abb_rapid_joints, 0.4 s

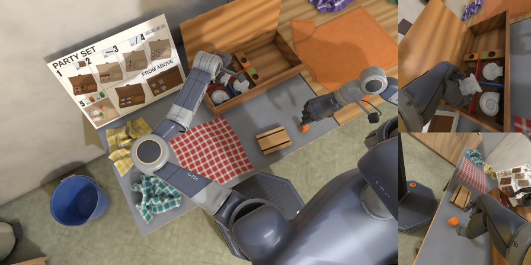R joints 98 78 -93 131 107 -70 -51, 267 -205 87, 0 0 -100, 17 99 0, 28, tips 15 17 125, 15 77 125, 6 44 74, -10 40 66, -22 39 60. L joints 23 93 -92 75 93 -52 -1, 576 -1 126, 0 0 -100, -61 80 0, 29, tips 16 -16 124, 15 -75 125, 6 -45 63, -10 -43 56, -22 -42 51. Torso joints 484. Base. Camera 162 301 946, 29 -14 -95, -47 -88 -1
T_ROB_R: MoveAbsJ [97.7,78.5,-93.4,131.0,106.9,-70.1,-51.1], vmax, fine, tool0;
T_ROB_R: g_MoveTo 27.8;
T_ROB_R: Set_thumb [15.2,17.4,124.6];
T_ROB_R: Set_index [15.1,76.7,125.3];
T_ROB_R: Set_middle [6.2,43.6,74.3];
T_ROB_R: Set_ring [-9.7,40.1,66.4];
T_ROB_R: Set_little [-21.5,39.1,59.8];
T_ROB_L: MoveAbsJ [23.4,92.8,-91.5,75.5,93.3,-52.2,-0.8], vmax, fine, tool0;
T_ROB_L: g_MoveTo 28.9;
T_ROB_L: Set_thumb [15.6,-16.1,124.2];
T_ROB_L: Set_index [14.9,-75.4,125.3];
T_ROB_L: Set_middle [6.2,-44.6,63.1];
T_ROB_L: Set_ring [-10.4,-43.0,55.7];
T_ROB_L: Set_little [-22.0,-41.6,50.6];
Set_torso [483.6];
Set_base [0.0,0.0,0.0];

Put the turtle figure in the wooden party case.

T_ROB_R: MoveAbsJ [98.0,77.8,-94.8,130.9,105.7,-69.6,-51.6], vmax, fine, tool0;
T_ROB_R: g_MoveTo 27.4;
T_ROB_R: Set_thumb [15.3,16.6,123.9];
T_ROB_R: Set_middle [6.2,43.7,74.6];
T_ROB_R: Set_ring [-9.7,40.1,66.5];
T_ROB_R: Set_little [-21.6,39.1,59.5];
T_ROB_L: MoveAbsJ [14.2,87.5,-85.2,58.3,103.2,-59.5,-30.5], vmax, fine, tool0;
T_ROB_L: g_MoveTo 13.8;
T_ROB_L: Set_thumb [16.7,-31.2,121.6];
T_ROB_L: Set_index [16.2,-60.8,123.1];
T_ROB_L: Set_middle [6.2,-44.6,63.0];
T_ROB_L: Set_ring [-10.6,-43.3,55.5];
T_ROB_L: Set_little [-21.6,-41.6,50.6];
Set_torso [489.6];
